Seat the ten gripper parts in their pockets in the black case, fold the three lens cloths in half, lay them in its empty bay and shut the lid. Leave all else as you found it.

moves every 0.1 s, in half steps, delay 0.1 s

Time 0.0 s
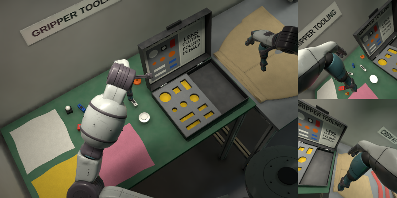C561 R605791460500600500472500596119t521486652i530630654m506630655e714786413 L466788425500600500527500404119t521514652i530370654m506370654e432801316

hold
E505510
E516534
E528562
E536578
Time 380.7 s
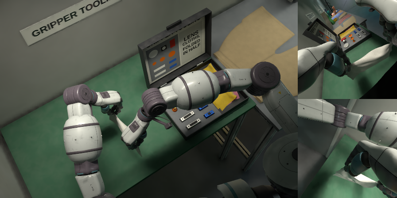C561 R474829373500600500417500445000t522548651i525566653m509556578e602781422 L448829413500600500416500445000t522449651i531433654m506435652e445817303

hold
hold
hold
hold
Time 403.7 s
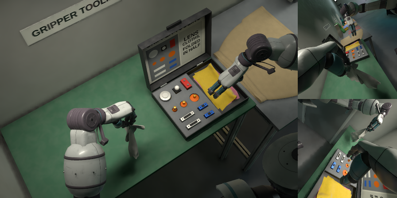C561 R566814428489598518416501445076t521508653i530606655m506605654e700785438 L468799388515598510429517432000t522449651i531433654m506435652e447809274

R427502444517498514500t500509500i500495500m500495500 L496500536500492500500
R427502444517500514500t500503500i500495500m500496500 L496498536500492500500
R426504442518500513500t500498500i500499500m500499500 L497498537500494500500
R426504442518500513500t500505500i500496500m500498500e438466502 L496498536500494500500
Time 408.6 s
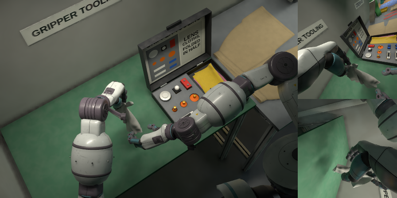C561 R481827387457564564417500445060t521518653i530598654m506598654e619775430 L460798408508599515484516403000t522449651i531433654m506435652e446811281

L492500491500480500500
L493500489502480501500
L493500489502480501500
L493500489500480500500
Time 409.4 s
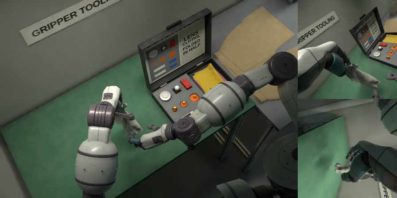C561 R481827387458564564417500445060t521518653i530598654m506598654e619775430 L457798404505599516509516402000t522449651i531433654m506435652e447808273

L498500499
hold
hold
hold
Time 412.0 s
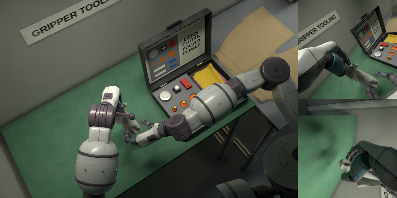C561 R474838396453555569426518435060t521518653i530598654m506598654e615786432 L457798404504599517510516402000t522449651i531433654m506435652e447808272

hold
hold
hold
hold
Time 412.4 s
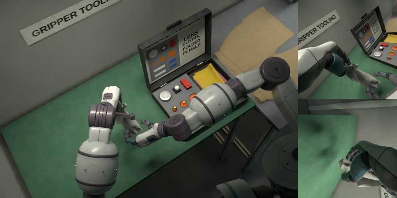C561 R474838396453555569426518435060t521518653i530598654m506598654e615786431 L457798404504599517510516402000t522449651i531433654m506435652e447808272

hold
hold
hold
hold
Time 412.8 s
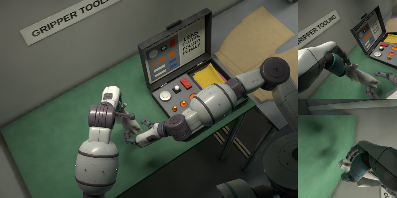C561 R474838396453555569426518435060t521518653i530598654m506598654e615786431 L457798404504599517510516402000t522449651i531433654m506435652e447808272

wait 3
Rt500502500i500499500m500499500
Rt500505500i500495500m500495500
hold
Rt500504500i500495500m500495500
Rt500504500i500496500m500495500
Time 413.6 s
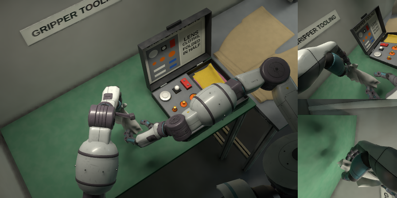C561 R474838396453555569426518435050t521523653i530593654m506593654e615786431 L457798404504599517510516402000t522449651i531433654m506435652e447808272

Ri500496500m500495500
Rt500503500i500496500m500495500
Rt500504500i500496500m500495500
Ri500496500m500495500
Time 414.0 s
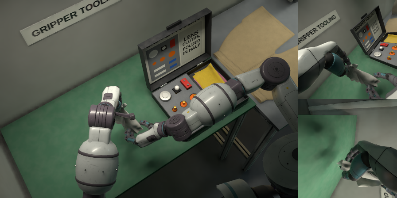C561 R474838396453555569426518435040t522527653i530588654m506586654e615786431 L457798404504599517510516402000t522449651i531433654m506435652e447808272

Rt500504500i500496500m500495500
Rt500504500i500496500m500495500
Rt500504500i500496500m500495500
Rt500504500i500496500m500495500
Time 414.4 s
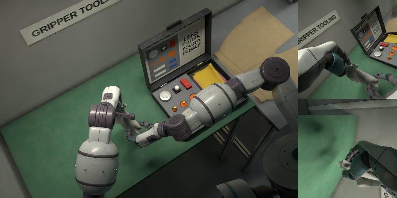C561 R474838396453555569426518435030t522531653i530583654m506580654e615786431 L457798404504599517510516402000t522449651i531433654m506435652e447808272

Rt500504500i500496500m500495500
Rt500504500i500496500m500495500
Rt500504500i500496500m500495500
Rt500505500i500496500m500495500
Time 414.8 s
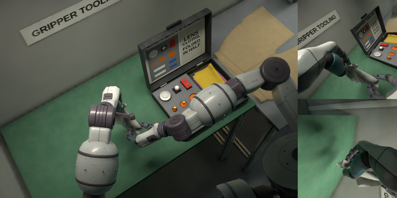C561 R474838396453555569426518435020t522536653i530578654m506574654e615786431 L457798404504599517510516402000t522449651i531433654m506435652e447808272

Rt499505500i500496500m500495500
Rt499505500i500496500m500495500
Rt500505500i500496500m500495500
Rt500505500i500495500m500495500
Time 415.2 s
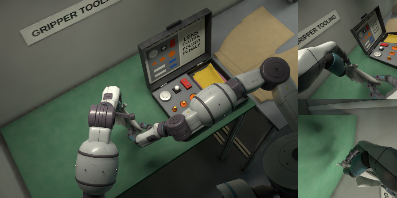C561 R474838396453555569426518435009t521541653i530574655m506568655e615786431 L457798404504599517510516402000t522449651i531433654m506435652e447808272

Rt500505500i500495500m500495500
Rt500505500i500495500m500495500
Rt500505500i500495500m500495500
Rt500505500i500495500
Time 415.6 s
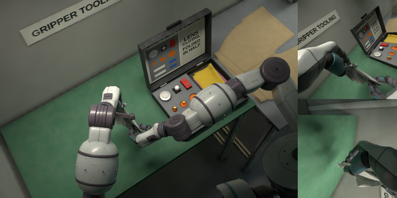C561 R474838396453555569426518435000t521547654i530568655m506562655e615786431 L457798404504599517510516402000t522449651i531433654m506435652e447808272

Rt500505500i500494500
Rt500507499i500493499
Rt500506499i500494499
Rt501513496i499491497m500496498
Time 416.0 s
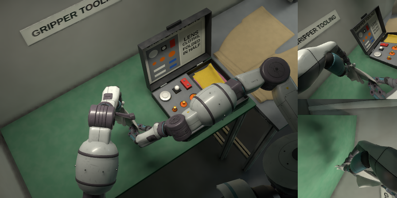C561 R474838396453555569426518435000t521547655i530565656m506562655e615786431 L457798404504599517510516402000t522449651i531433654m506435652e447808272

Rt502522492i499486494m501493496
Rt503529489i499482492m501491495
Rm501491495
hold
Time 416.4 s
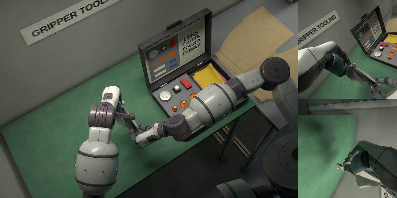C561 R474838396453555569426518435000t522549654i533564655m506562655e615786431 L457798404504599517510516402000t522449651i531433654m506435652e447808272

Ri496483493
hold
hold
hold
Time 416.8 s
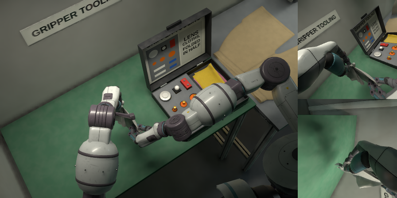C561 R474838396453555569426518435000t520549654i530564655m506561655e615786431 L457798404504599517510516402000t522449651i531433654m506435652e447808272

hold
hold
hold
hold
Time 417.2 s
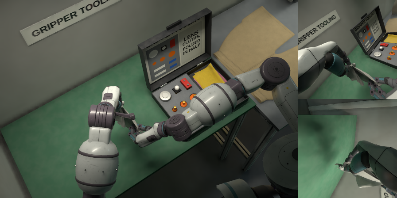C561 R474838396453555569426518435000t520549654i530564655m506561655e615786431 L457798404504599517510516402000t522449651i531433654m506435652e447808272

hold
hold
hold
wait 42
R501496498496502499500 L502504504500504500500
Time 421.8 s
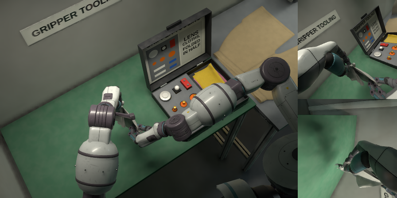C561 R474838396453555569426518435000t520549654i530564655m506561655e615786431 L457798404504599517510516402000t522449651i531433654m506435652e447808272

R505492497490504497500 L502508507499510502500
R507488495485504493500 L505512510499516502500
R508488496484504491500 L505514512497520503500
R510486495481506492500 L507514514497520503500
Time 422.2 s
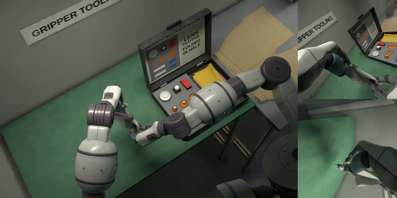C561 R476836394458564564425514436000t520549654i530564655m506561655e616785431 L458800406504599515497515401000t522449651i531433654m506435652e447809275

R510484495481506492500 L507514514496520502500
R510484495481506489500 L505514512496520502500
R508486494481506489500 L507514514496522502500
R508486494481506492500 L507514514497522503500
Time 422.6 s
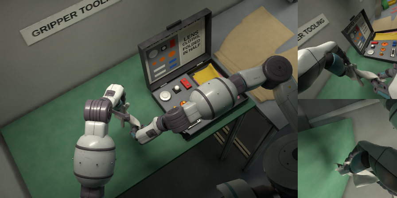C561 R478833393464574557423511437000t520549654i530564655m506561655e616784431 L459803408505599512484513402000t522449651i531433654m506435652e446812281

R508486496481506492500e503494500 L507514514497520503500
R510486495481506492500 L505514512496520502500
R510486495481506492500 L505514512496520502500
R510488495481506489500e503484497 L507516514497520503500e497506529
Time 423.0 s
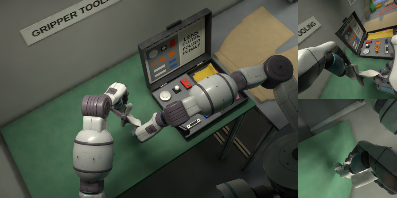C561 R480831391472584546420507440000t521549654i530564655m506561655e617783431 L460807411504600509468510406000t522449651i531433654m506435652e445814287

R508486496481506489500e505464491 L506514515497520503500
R508484494481506492500e504470493 L505512512497522500500
R510486495481506492500e503494500 L507514511496522502500
R508488496481506492500e500508503 L507514514497520503500
